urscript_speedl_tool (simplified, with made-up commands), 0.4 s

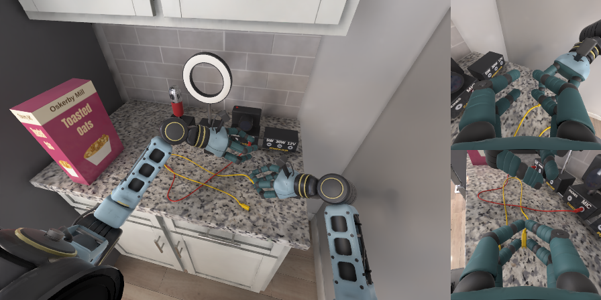R 99 465 369, -68 49 55, 58 -10 81, 0, tips 19 -8 130, 19 5 131, -19 7 131, -19 -14 131. L 69 379 415, 90 40 15, 17 0 -99, 18, tips 18 18 131, 19 -17 131, -19 -17 131, -19 17 131. Base. Camera 554, 0 68 73, 100 0 0

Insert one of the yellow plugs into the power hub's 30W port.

right: speedl(in_tool([0.080, 0.115, -0.041, -0.10, 0.26, -0.65]), a=5)
right: rq_move(254)
right: set_thumb([0.000, -0.003, 0.000])
right: set_index([0.000, 0.000, 0.000])
right: set_middle([0.000, 0.000, 0.000])
right: set_ring([0.000, 0.000, 0.000])
left: speedl(in_tool([0.000, -0.001, 0.001, 0.00, 0.00, 0.00]), a=5)
left: rq_move(213)
left: set_thumb([0.000, 0.000, 0.000])
left: set_index([0.000, 0.000, 0.000])
left: set_middle([0.000, 0.000, 0.000])
left: set_ring([0.000, 0.000, 0.000])
set_base([0.000, 0.000, 0.000])
